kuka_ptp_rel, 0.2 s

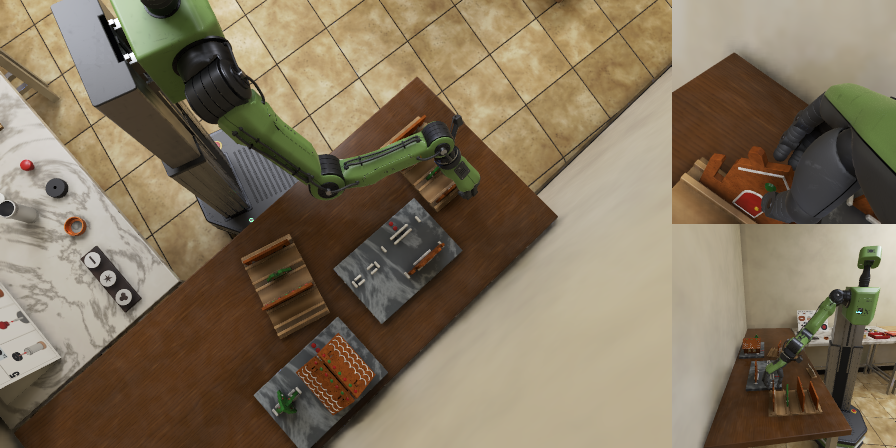R joints 23 34 80 -82 62, 555 -498 118, 8 0 -100, 37 -93 3, 30, tips 15 24 125, 21 69 125, 4 69 125, -12 70 122. Torso joints 813. Base. Camera 100 -637 1397, 7 14 -99, 90 -44 0

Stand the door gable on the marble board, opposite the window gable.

PTP_REL {A1 0.03, A2 -0.01, A3 -0.06, A4 0.03, A5 -0.02}
GRIP(28.7)
SET_thumb({thumb_x 0.4, thumb_y 4.5, thumb_z 0.0})
SET_index({index_x 0.0, index_y -1.5, index_z 0.0})
SET_middle({middle_x 0.0, middle_y -2.0, middle_z 0.5})
